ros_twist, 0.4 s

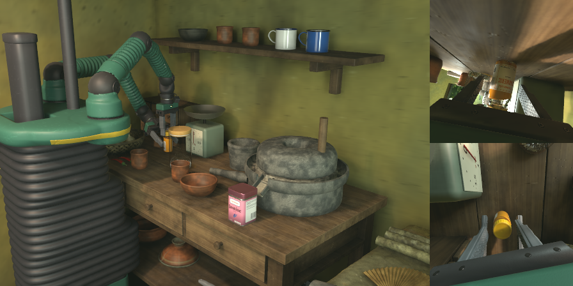R 532 61 882, 0 0 -100, -98 -18 0, 60. L 530 56 831, -4 -90 -44, 100 -4 -1, 76. Base. Camera -730 -1642 1471, 65 70 -29, 74 -68 0

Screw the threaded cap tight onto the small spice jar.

right_twist: {linear: {x: 0.000, y: -0.001, z: 0.041}, angular: {x: 0.00, y: 0.00, z: 0.00}}
right_gripper: {position: 0.060}
left_twist: {linear: {x: 0.000, y: 0.000, z: 0.000}, angular: {x: 0.00, y: 0.00, z: 0.00}}
left_gripper: {position: 0.076}
cmd_vel: {linear: {x: 0.000, y: 0.000}, angular: {z: 0.000}}
